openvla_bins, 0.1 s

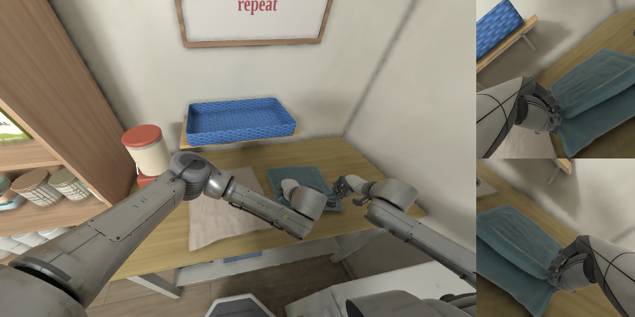R 437 155 687, 3 64 77, -8 -76 64, 0, tips 18 49 134, 26 65 135, 6 62 136, -11 59 132. L 208 167 672, 1 64 77, 8 76 -64, 0, tips 19 -54 132, 24 -71 135, 6 -67 135, -11 -66 132. Base. Camera 674, 0 -73 -69

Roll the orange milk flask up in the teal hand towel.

127 127 139 123 128 128 1 128 128 128 128 128 128 128 128 128 128 128 128 128 128 139 124 128 128 0 128 128 128 128 128 128 128 128 128 128 128 128 128 128 128
